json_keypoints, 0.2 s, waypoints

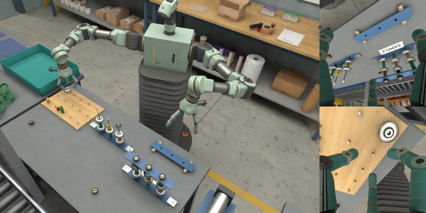R 260 -601 85, 0 1 -100, -92 39 0, 60, tips 0 -38 146, 33 19 146, -33 19 147. L 505 182 232, 13 -17 -98, 39 91 -11, 142, tips 0 82 147, 71 -41 147, -71 -41 147. Base. Camera 1323 220 1136, -70 -13 -70, -24 97 5
{"right": {"points": [259.6, -602.0, 205.3, 296.6, -616.6, 85.2, 223.0, -585.5, 85.4], "thumb": [0.0, -38.2, 146.3], "index": [32.8, 19.2, 146.1], "middle": [-32.7, 18.7, 146.7]}, "left": {"points": [489.5, 202.5, 349.6, 536.4, 256.5, 223.6, 472.8, 108.3, 240.9], "thumb": [0.0, 82.0, 146.6], "index": [71.1, -41.1, 146.5], "middle": [-71.1, -41.0, 146.5]}, "base": [0.0, 0.0, 0.000]}

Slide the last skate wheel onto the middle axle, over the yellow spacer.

{"right": {"points": [232.7, -638.5, 186.5, 269.8, -653.9, 66.5, 195.7, -622.5, 66.6], "thumb": [0.0, -38.5, 146.3], "index": [33.0, 19.5, 146.2], "middle": [-33.1, 18.8, 146.8]}, "left": {"points": [489.6, 203.0, 349.6, 536.4, 256.7, 223.5, 472.8, 108.6, 241.0]}}
